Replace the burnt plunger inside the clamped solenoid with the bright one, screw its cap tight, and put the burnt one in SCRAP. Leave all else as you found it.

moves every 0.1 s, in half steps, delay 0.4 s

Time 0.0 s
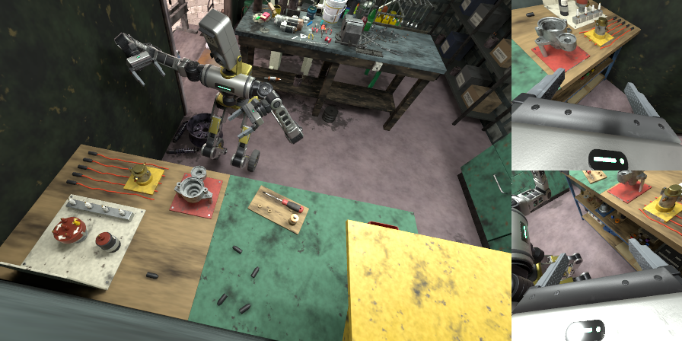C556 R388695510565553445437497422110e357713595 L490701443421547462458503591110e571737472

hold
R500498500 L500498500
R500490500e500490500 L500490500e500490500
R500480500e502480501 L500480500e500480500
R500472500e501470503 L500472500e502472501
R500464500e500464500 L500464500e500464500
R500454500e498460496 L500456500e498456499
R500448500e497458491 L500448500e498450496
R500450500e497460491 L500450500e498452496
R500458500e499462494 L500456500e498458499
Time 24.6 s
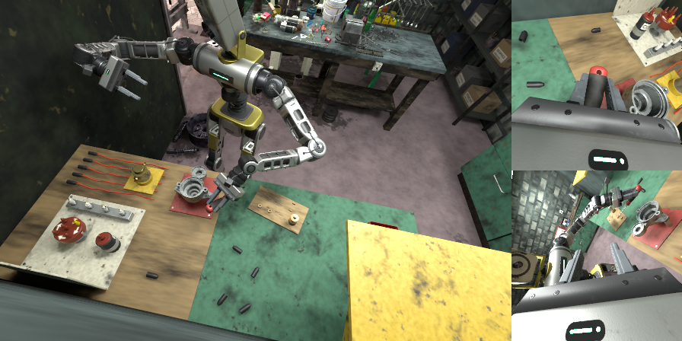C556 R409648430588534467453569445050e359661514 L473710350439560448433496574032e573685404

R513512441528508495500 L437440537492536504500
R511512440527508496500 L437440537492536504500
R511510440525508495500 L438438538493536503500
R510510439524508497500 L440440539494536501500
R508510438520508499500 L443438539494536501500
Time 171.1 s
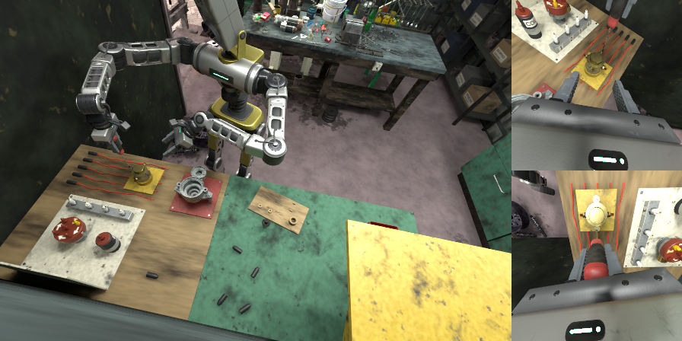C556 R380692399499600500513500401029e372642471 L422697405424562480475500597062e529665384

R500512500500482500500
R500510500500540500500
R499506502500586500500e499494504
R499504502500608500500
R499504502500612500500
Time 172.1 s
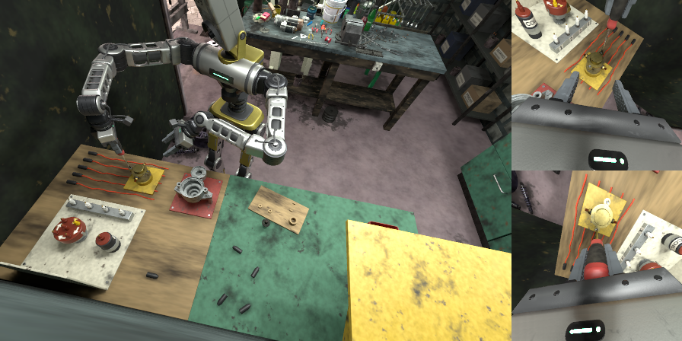C556 R380693399500600500531500405029e372643470 L422697405424562480475500597062e529665384

R500504500502612501500
R500504500501612498500
R500504500500612500500
R502504501500612500500
R502504501500614500500e502490501
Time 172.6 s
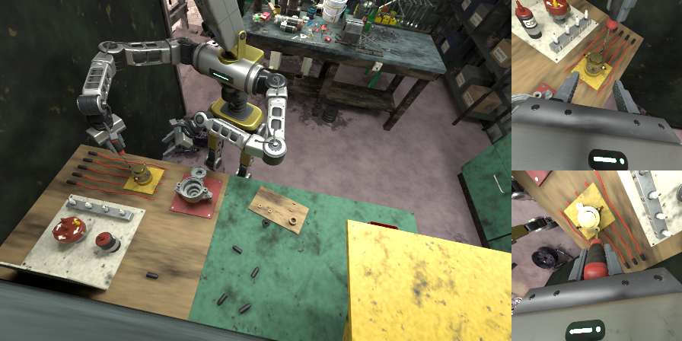C556 R380693399499600499429499430029e372641470 L422697405424562480475500597062e529665384

R500504500500614500500
R500504500501612498500
R501504498501612498500
R501504498500612500500
R500504500500612500500
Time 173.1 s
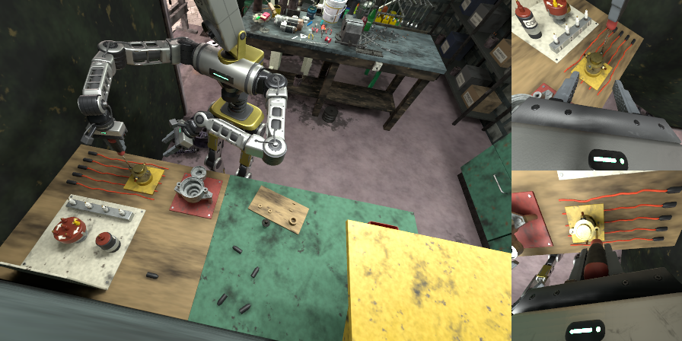C556 R381693399499600499401499513029e372640471 L422697405424562480475500597062e529665384

R498504499500612500500
R498504499500614500500e505488496
R498504499500614500500
R498504499500612500500
R498504499500604500500
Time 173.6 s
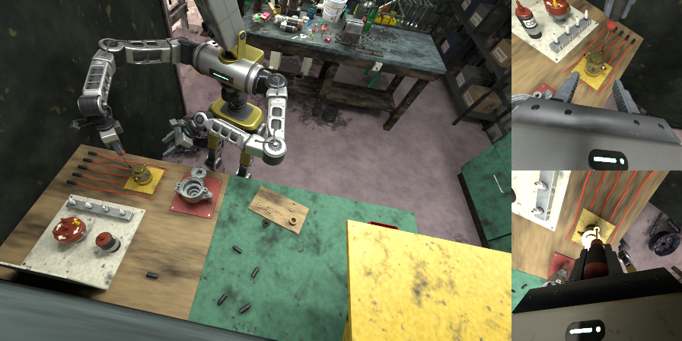C556 R381693398499600500458500591029e373639470 L422697405424562480475500597062e529665384

R500498500500568500500
R500492500500520500500
R500492500500462500500
R500494500500416500500
R502498501500394500500
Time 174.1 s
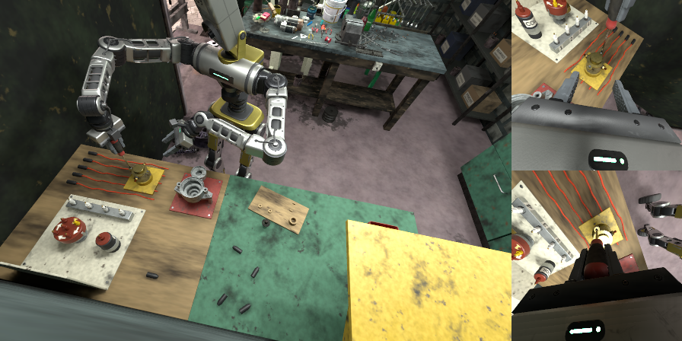C556 R380693398500600500553500585029e374636470 L422697405424562480475500597062e529665384

R502500501500390500500
R502500501500388500500
R502500501500388500500e499502502
R499500502500390500500
R499500502500390500500
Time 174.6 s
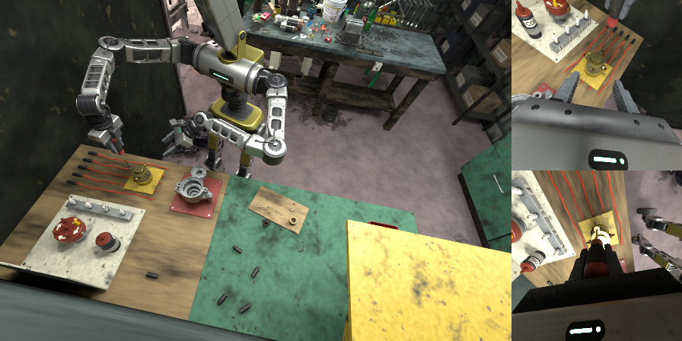C556 R381692398500600500517500599029e374637470 L422697405424562480475500597062e529665384

R499500502500390500500
R499500502500390500500
R499500502500390500500
R500498500500388500500
R500498500502388501500
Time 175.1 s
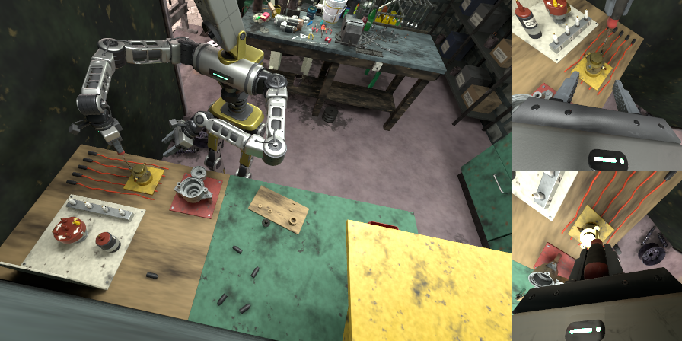C556 R381692398500600500425500567029e373639470 L422697405424562480475500597062e529665384

R499500502502390501500e500500500
R500500500500390500500
R498500499500390500500
R498500499500390500500
R498500499500390500500
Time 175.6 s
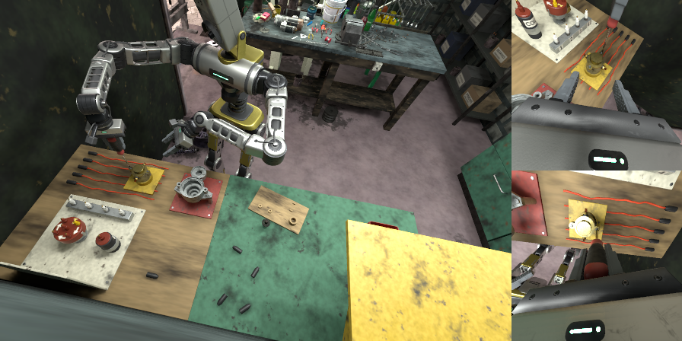C556 R380692399500600500404500472029e373641470 L422697405424562480475500597062e529665384

R500498500501388498500
R500500500503388499500
R498500499500390500500
R498500499500390500500
R500498500500390500500e501496498
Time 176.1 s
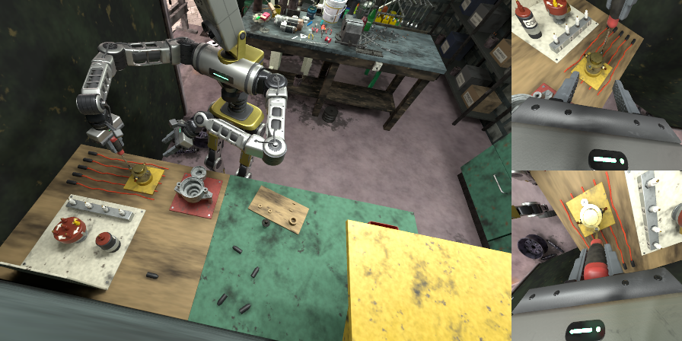C556 R380692399499600500472499404029e372642470 L422697405424562480475500597062e529665384

R501500498500396500500
R501506498500434500500
R500512500500474500500
hold
hold
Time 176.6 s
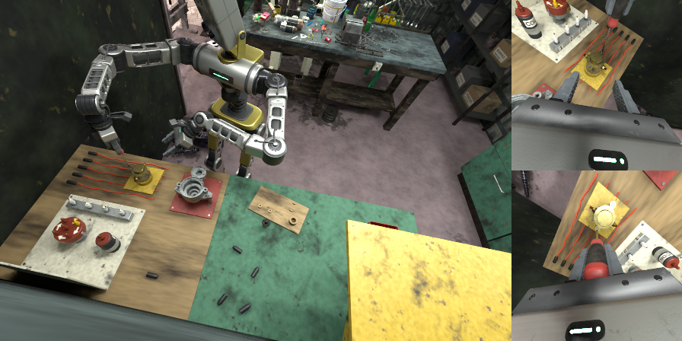C556 R380692399500600500567500425029e372643470 L422697405424562480475500597062e529665384

hold
R499504502500546500500
R499504502500590500500
R499504502500610500500
R499504502500612500500
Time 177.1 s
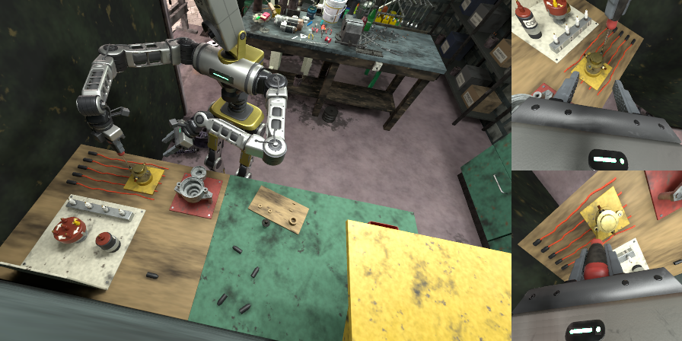C556 R380693398500600500586500449029e372644470 L422697405424562480475500597062e529665384

R499504502500614500500
R499504502500614500500
R502504501502612501500e503490499
R502504501502612501500
R502504501500612500500
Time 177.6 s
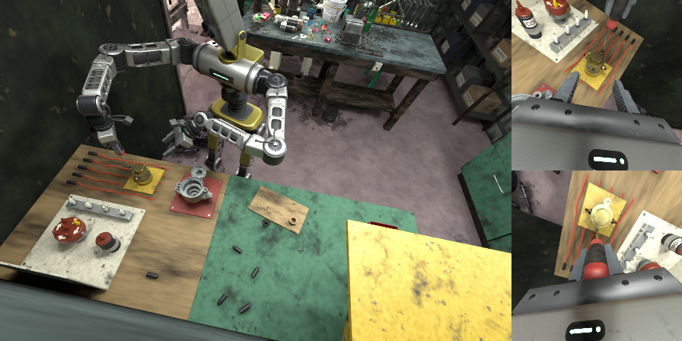C556 R380693399500600500532500405029e372643470 L422697405424562480475500597062e529665384

R501504503500612500500
R500504500500612500500
R500504500501612498500
R500504500501612498500
R500504500500612500500e503490499
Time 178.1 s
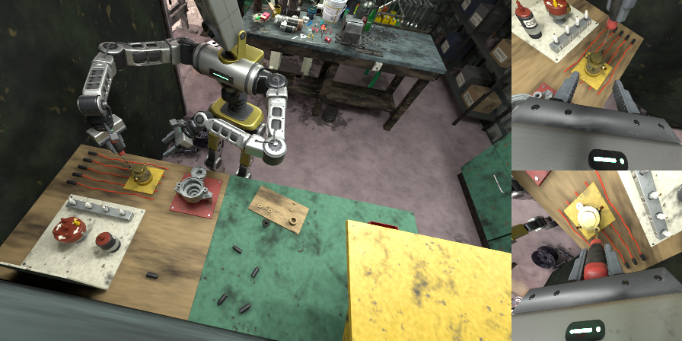C556 R380693399499600500436499423029e372642470 L422697405424562480475500597062e529665384

R500504500500612500500
R501504498500614500500
R501504498500612500500
R501504498500612500500
R500504500500612500500
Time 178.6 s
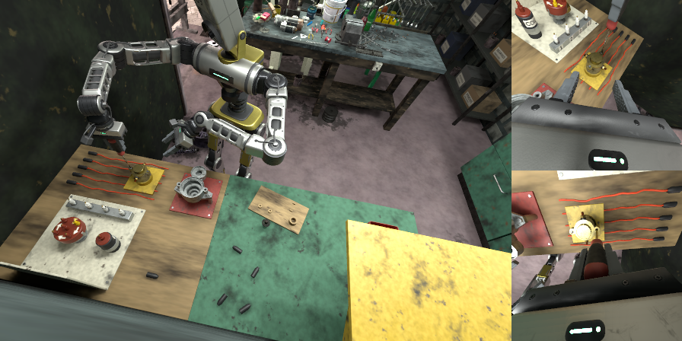C556 R380693399500600500401500513029e372640470 L422697405424562480475500597062e529665384

R498504499500612500500
R498504499500612500500e504490498
R498504499500612500500
R498504499500612500500
R498504499500604500500
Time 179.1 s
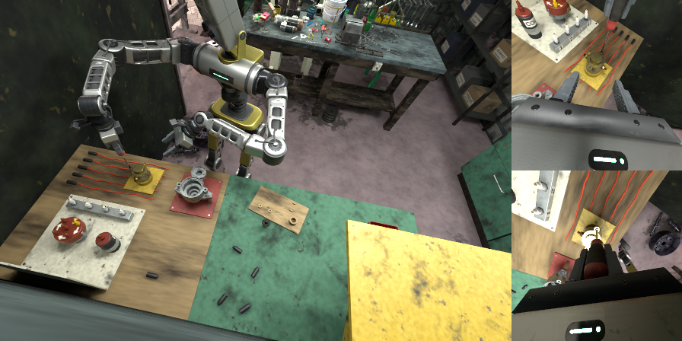C556 R381693398499600500459500591029e373639470 L422697405424562480475500597062e529665384

R498498499500566500500
R500492500500518500500
R500492500500460500500
R502494501500416500500
R502498501500394500500
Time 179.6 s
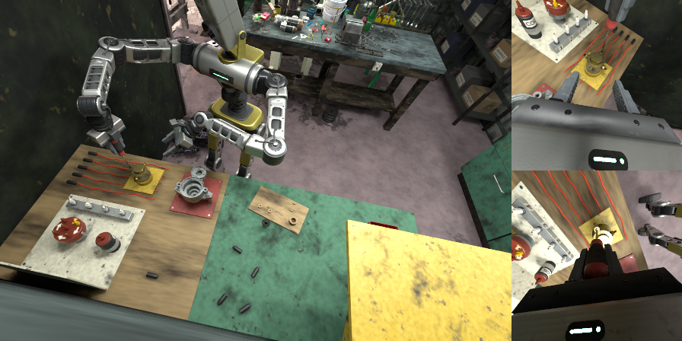C556 R380693398500600500554500584029e374637470 L422697405424562480475500597062e529665384

R502500501500390500500
R502500501500390500500
R500500500500390500500e500500500
R499500502500388500500
R499498502500388500500
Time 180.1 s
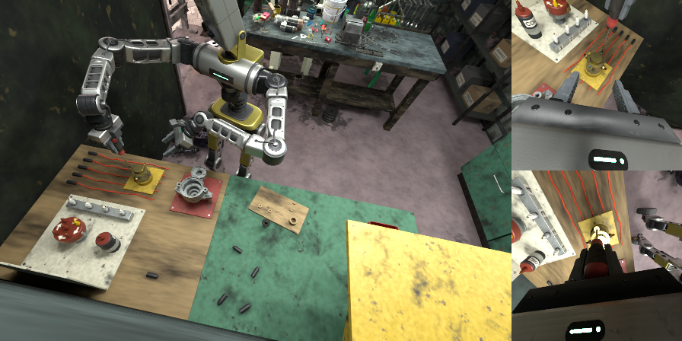C556 R381692398500600500517500599029e374637470 L422697405424562480475500597062e529665384

R501500503500390500500
R500500500500390500500
R500500500500390500500
R499498502500390500500
R499500502500390500500
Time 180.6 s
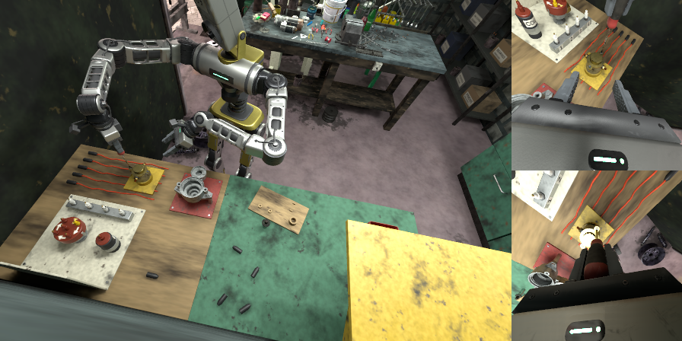C556 R381692399500600500425500566029e373639470 L422697405424562480475500597062e529665384

R497500501500388500500
R498500499500388500500
R498498499500390500500e501498498
R500498500502390501500
R500498500500390500500
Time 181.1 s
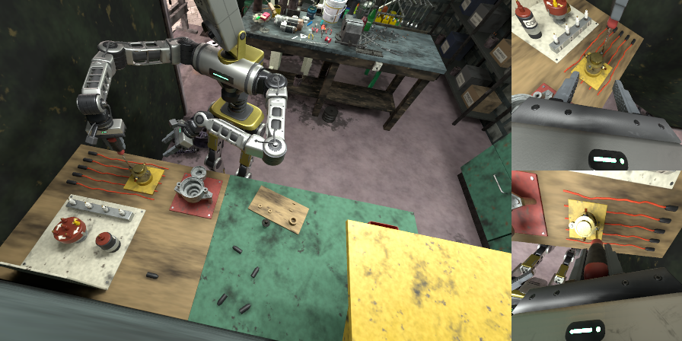C556 R381692399500600500404500472029e372641471 L422697405424562480475500597062e529665384

R500500500500390500500
R498500499500388500500
R498502499502388501500
R500500500502390501500
R501500498500390500500
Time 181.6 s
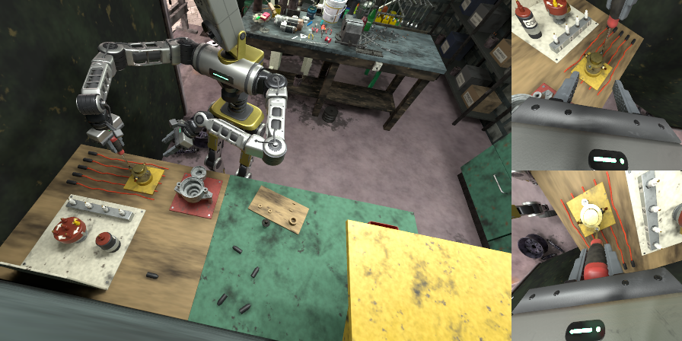C556 R380692399500600500472500404029e372642470 L422697405424562480475500597062e529665384

R501500498500396500500
R498506499500434500500
R500510500500482500500
R500510500500540500500e500496500
R499506502500584500500
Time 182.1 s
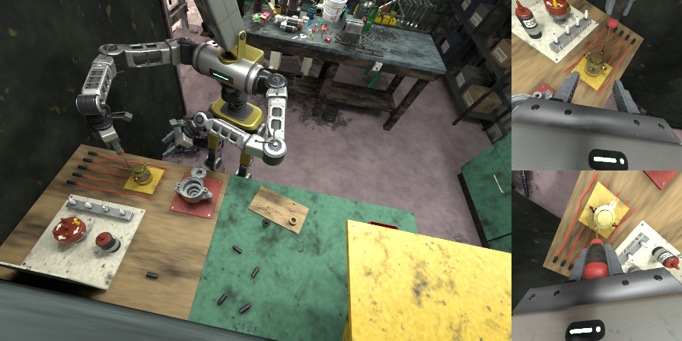C556 R380692398499600500567500426029e372644470 L422697405424562480475500597062e529665384

R499504502500604500500
R499504502500608500500
R499504502500610500500
R501504503500610500500
R502504501500610500500
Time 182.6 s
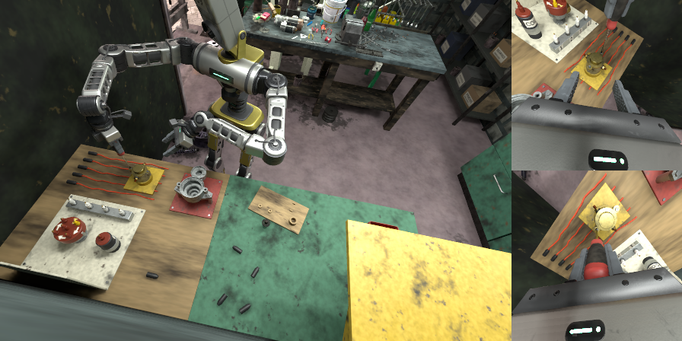C556 R380693398500600500566500425029e372644470 L422697405424562480475500597062e529665384

R502504501500610500500e501494498
R502504501500610500500
R502504501500606500500
R500504500501584498500
R500504500501562498500
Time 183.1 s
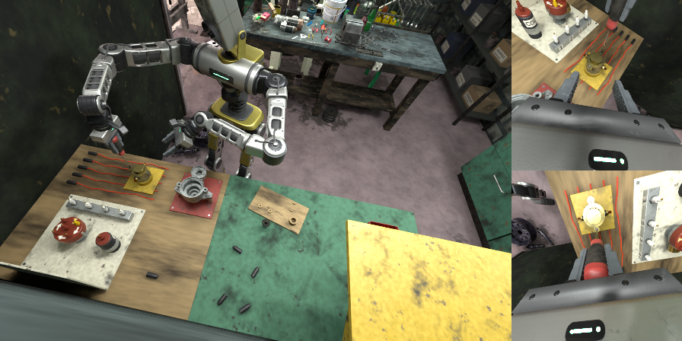C556 R380693399500600499475499403029e372643470 L422697405424562480475500597062e529665384

R500504500500550500500
R502504501500546500500
R500504500500546500500
R500504500501546498500e503490499
R500504500501546498500
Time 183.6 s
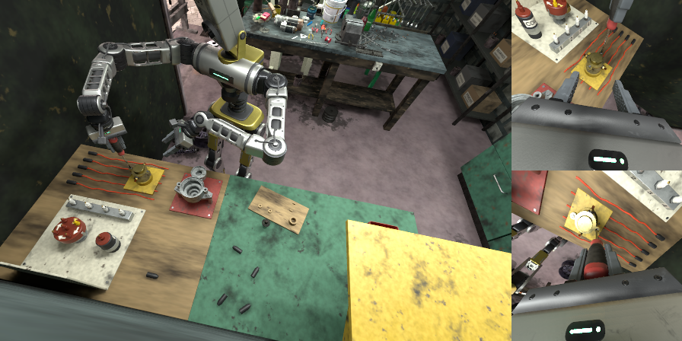C556 R380693399500600500414500450029e372642470 L422697405424562480475500597062e529665384

R500504500500544500500
R500504500500530500500
hold
hold
R500504500501520498500
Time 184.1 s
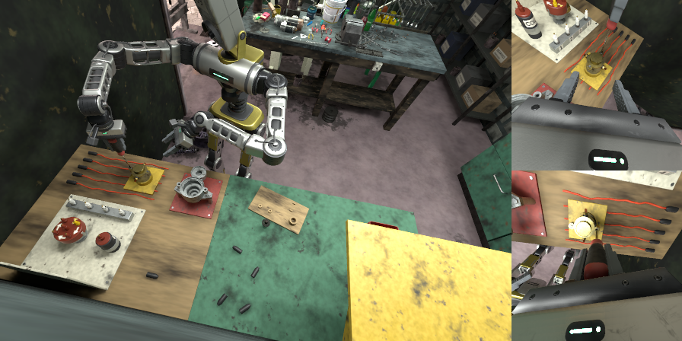C556 R380694399500600500401499485029e372641471 L422697405424562480475500597062e529665384

R500504500501534498500
R500504500500540500500
R500504500500542500500
R500504500500542500500
R500504500501542498500
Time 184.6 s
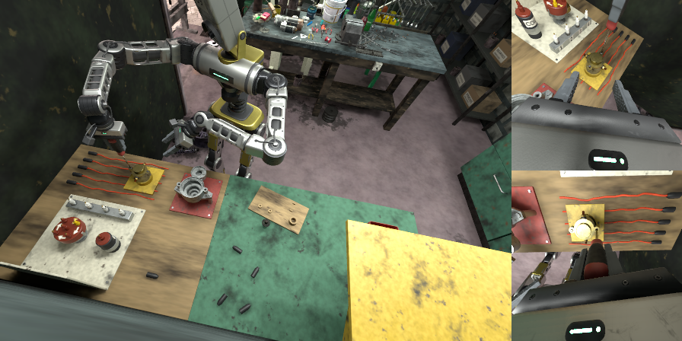C556 R381694399499600500400499500029e372640470 L422697405424562480475500597062e529665384

R500504500501542498500
R500504500501540498500
R500504500500528500500
hold
hold
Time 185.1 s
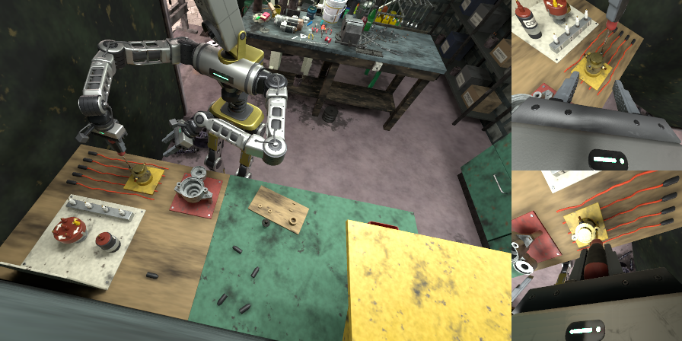C556 R381694399499600500405499531029e373640470 L422697405424562480475500597062e529665384

R497504501501508498500
hold
hold
R500504500500518500500
R500504500500528500500
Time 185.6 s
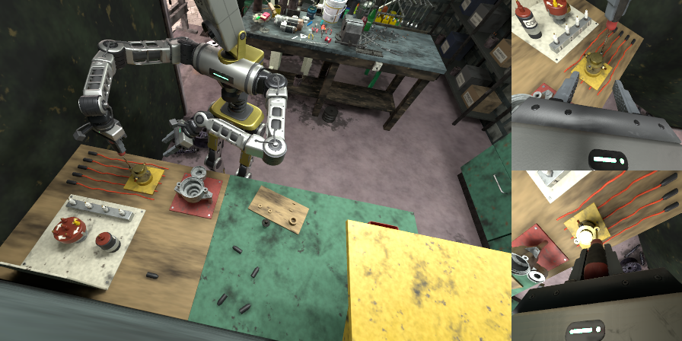C556 R381694399499600500411499545029e373640470 L422697405424562480475500597062e529665384

R500504500501534498500
R500504500501532498500
R500504500501524498500
hold
hold
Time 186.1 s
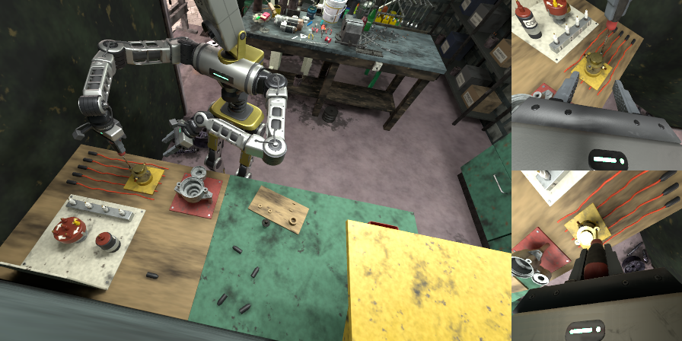C556 R381694399499600500415499552029e373640470 L422697405424562480475500597062e529665384

R499504502500496500500
R499502502500484500500
R499494502501486498500
R500484500501486498500
R500482500500454500500
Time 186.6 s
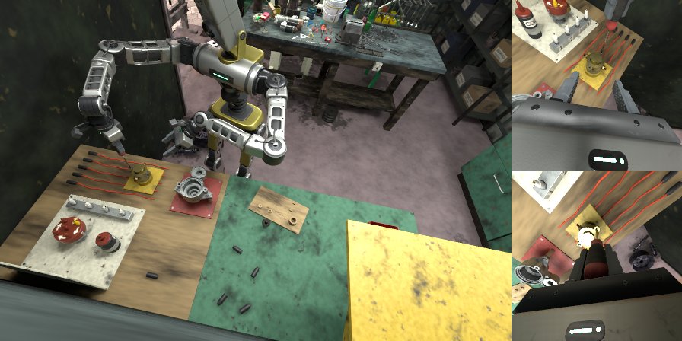C556 R381694398499600500421499562029e373640470 L422697405424562480475500597062e529665384

R500490500500414500500
R499498502500394500500
R499500502500390500500
R499500502500388500500
R500500500500388500500
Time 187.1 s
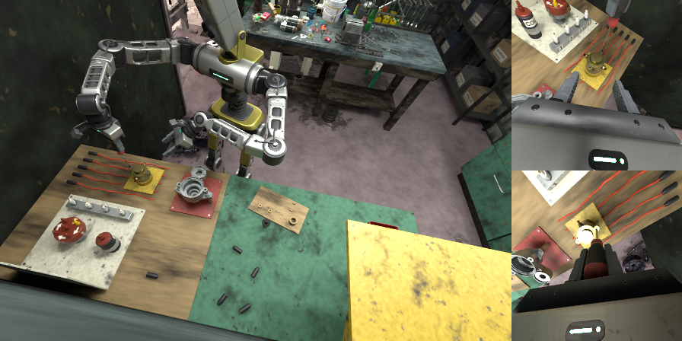C556 R381691399500600500407500536029e373640470 L422697405424562480475500597062e529665384

R498500499500388500500e500500500
R498500499500388500500
R498498499500388500500
R500500500502388501500
R500500500502388501500
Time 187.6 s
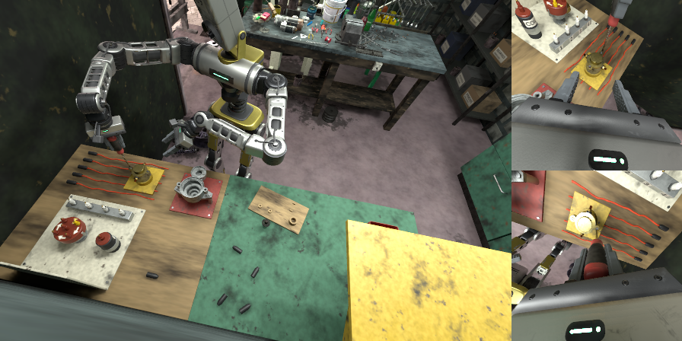C556 R380691399500600500414500449029e372641470 L422697405424562480475500597062e529665384

R500500500500388500500
R498500499500388500500
R498498499500394500500
R504486498502418501500
R509474497502444501500
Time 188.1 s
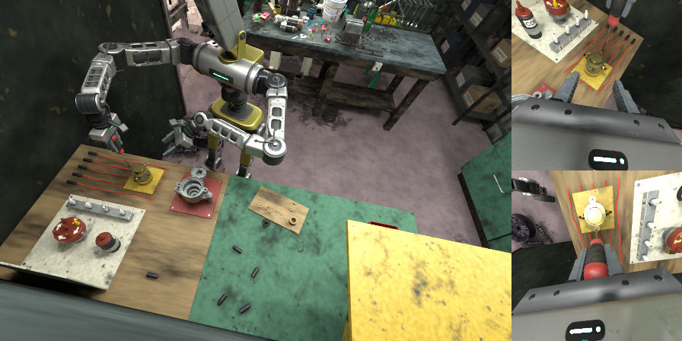C556 R380691399499600500499500400029e372642470 L422697405424562480475500597062e529665384

R528474495500458500500
R547484491501460498500
R563496489500460500500e516490480
R568502485500460500500
R561506488500462500500
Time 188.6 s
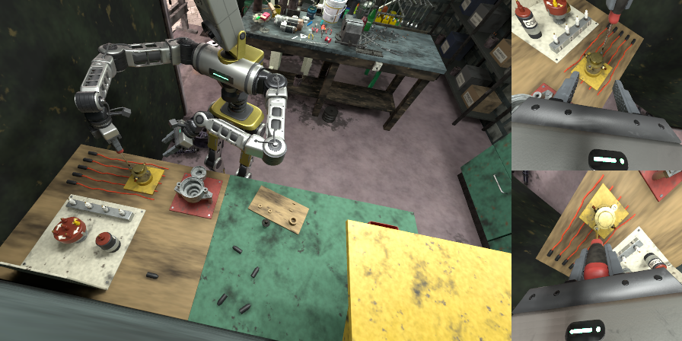C556 R381689398499600500572501431029e373642469 L422697405424562480475500597062e529665384

R547512491501462498500
R525514495500462500500
R509514497500466500500
R501508498500478500500
hold
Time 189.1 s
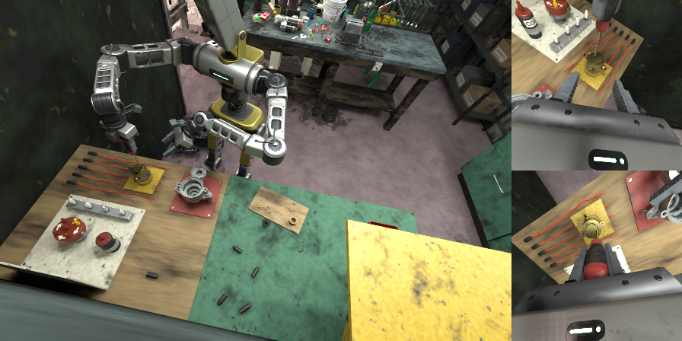C556 R396687395499600500592501462029e377641464 L422697405424562480475500597062e529665384

R499500502
hold
hold
hold
R502504501
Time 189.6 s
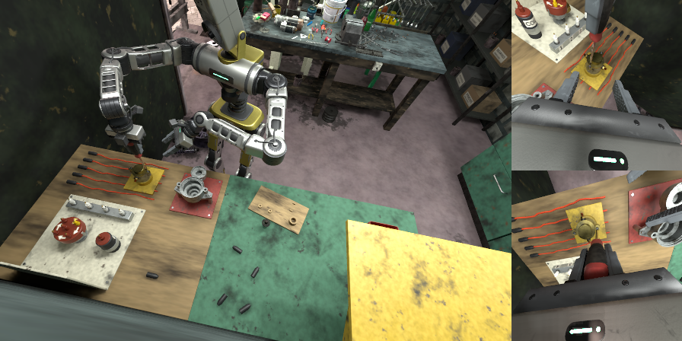C556 R399690394499600500599501485029e378642463 L422697405424562480475500597062e529665384

R502510501
R502514501
R500516500500508500500
R500512500500544500500
R499506502500586500500
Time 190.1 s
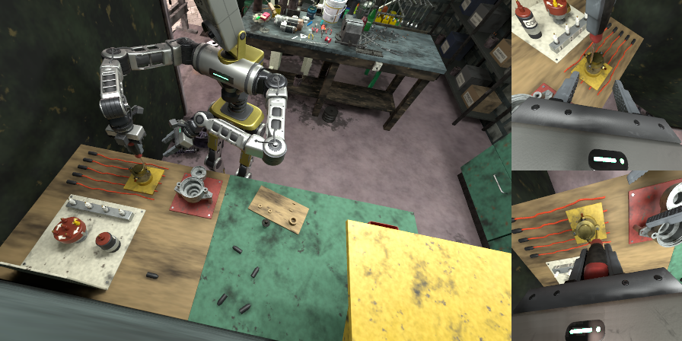C556 R399691395499600500599501484029e378642463 L422697405424562480475500597062e529665384

R499506502500606500500
R499506502500610500500
R499504502500610500500e499490504
R501504503500612500500
R501504503500612500500
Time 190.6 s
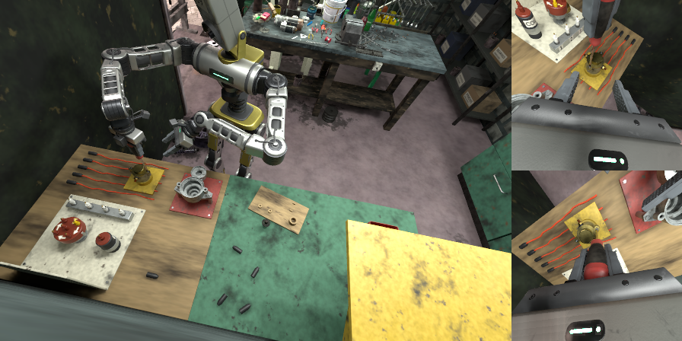C556 R399693395499600500584500446029e377643463 L422697405424562480475500597062e529665384

R502504501500612500500
R500504500501610498500
R502504501501610498500
R502504501500612500500
R502504501500612500500
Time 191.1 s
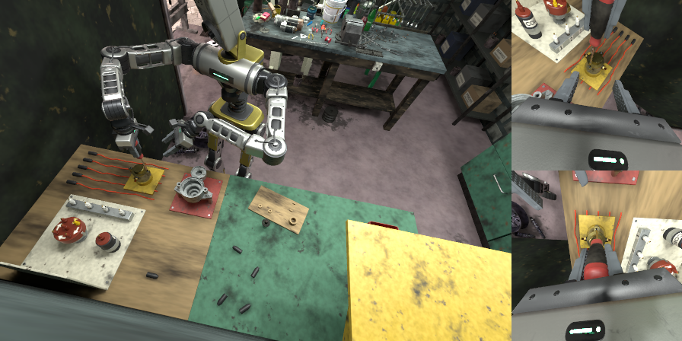C556 R399693395499600500500500400029e377642464 L422697405424562480475500597062e529665384

R502504501500610500500e502490501
R502504501500610500500
R503504499500610500500
R501504498500610500500
R501504498500612500500
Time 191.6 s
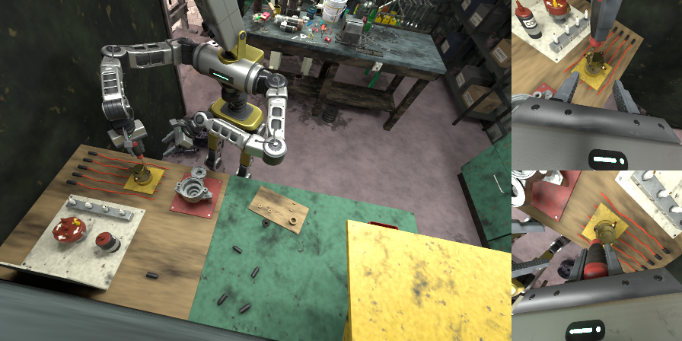C556 R400693395499600500415499447029e377641464 L422697405424562480475500597062e529665384

R501504498500612500500
R500504500500610500500e503486502
R500504500500610500500
R500504500500610500500
R499504497500610500500
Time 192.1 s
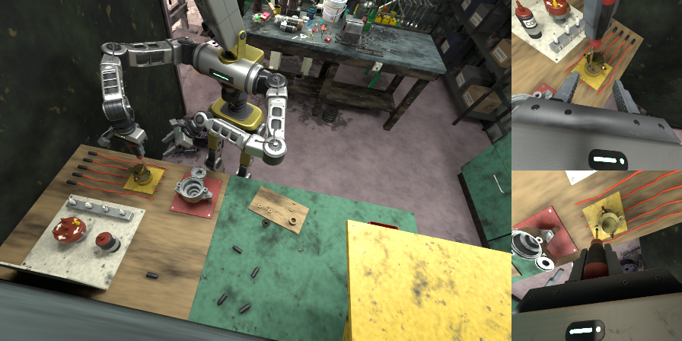C556 R400693395499600500410499543029e378638464 L422697405424562480475500597062e529665384

R498504499500610500500
R498504499500612500500
R498504499500612500500
R498504499500604500500
R500498500500566500500
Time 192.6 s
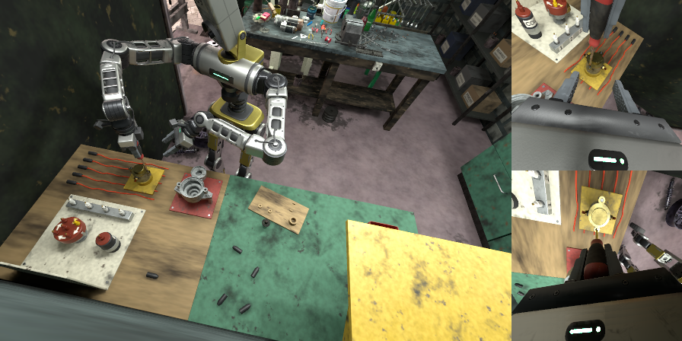C556 R400693395499600500488500599029e379635464 L422697405424562480475500597062e529665384

R500492500500518500500
R500492500500458500500
R500494500500414500500
R500498500500394500500e497506501
R502500501500390500500
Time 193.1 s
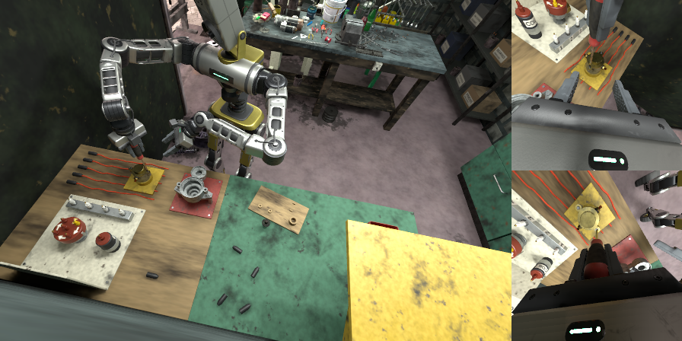C556 R400693395499600500562500578029e380634464 L422697405424562480475500597062e529665384

R502500501500390500500
R499500502500390500500
R499498502500390500500
R501500503502390501500
R502500501502390501500
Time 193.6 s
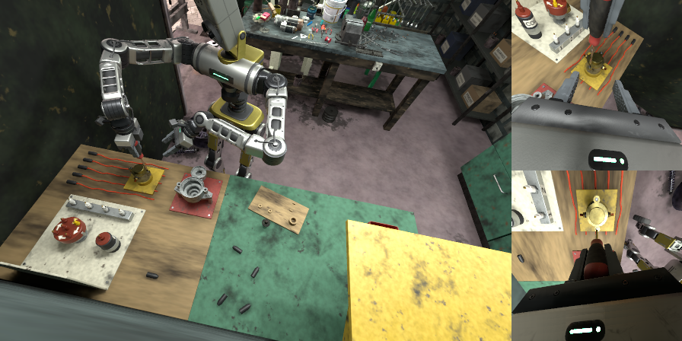C556 R400692395500600500486500599029e379635464 L422697405424562480475500597062e529665384

R500500500500388500500
R499500502500388500500e498500503
R499500502500390500500
R500498500500390500500
R500500500501390498500
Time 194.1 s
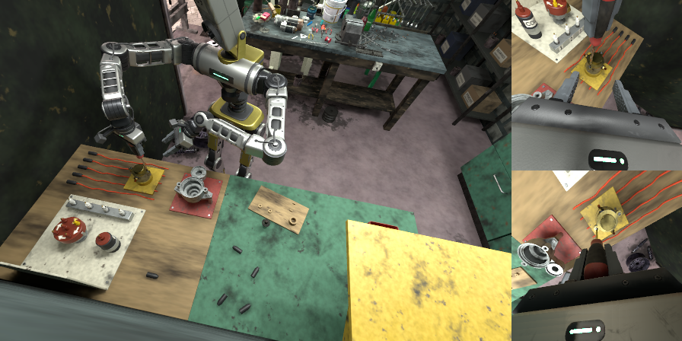C556 R400692395499600500409499541029e378638464 L422697405424562480475500597062e529665384

R498500499501390498500
R497500501500390500500
R499498502500388500500
R500498500500388500500
R498500499500390500500
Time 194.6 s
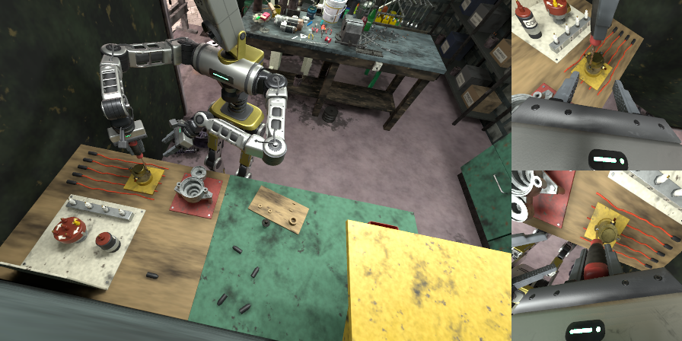C556 R400692395500600500417500445029e378639464 L422697405424562480475500597062e529665384

R498500499500390500500
R498500499502390501500
R501500498500388500500e502498497
R501500498500388500500
R500500500500396500500
